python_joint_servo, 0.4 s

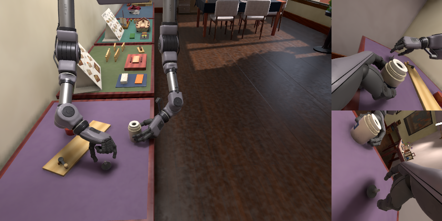R joints 16 9 43 -110 50 45, 523 -178 65, 44 2 -90, 13 99 9, 38, tips 15 10 124, 24 83 126, 5 44 74, -11 40 66, -27 38 59. L joints 8 -5 44 90 -53 -48, 374 -34 40, -16 -91 -37, -98 18 0, 56, tips 15 -12 124, 24 -83 125, 5 -84 125, -12 -42 56, -28 -40 51. Torso joints 674. Base. Camera 1152 -79 706, -79 20 -58, 24 97 -1
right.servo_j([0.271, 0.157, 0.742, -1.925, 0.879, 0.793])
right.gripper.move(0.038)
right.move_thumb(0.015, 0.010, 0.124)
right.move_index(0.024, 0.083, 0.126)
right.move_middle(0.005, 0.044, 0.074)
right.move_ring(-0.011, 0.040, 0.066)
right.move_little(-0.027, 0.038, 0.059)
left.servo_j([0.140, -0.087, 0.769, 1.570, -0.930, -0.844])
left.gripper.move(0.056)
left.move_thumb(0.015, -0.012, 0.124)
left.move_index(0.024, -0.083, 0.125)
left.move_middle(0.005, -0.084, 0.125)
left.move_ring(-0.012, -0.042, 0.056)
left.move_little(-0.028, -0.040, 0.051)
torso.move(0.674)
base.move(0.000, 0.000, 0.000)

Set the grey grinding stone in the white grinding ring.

right.servo_j([0.377, 0.126, 0.425, -1.775, 0.803, 0.525])
right.gripper.move(0.029)
right.move_thumb(0.015, 0.016, 0.124)
right.move_index(0.023, 0.074, 0.126)
right.move_ring(-0.012, 0.040, 0.065)
left.servo_j([0.140, -0.087, 0.770, 1.571, -0.931, -0.844])
left.gripper.move(0.042)
left.move_thumb(0.016, -0.026, 0.123)
left.move_index(0.023, -0.076, 0.124)
left.move_middle(0.005, -0.076, 0.124)
left.move_little(-0.027, -0.039, 0.051)
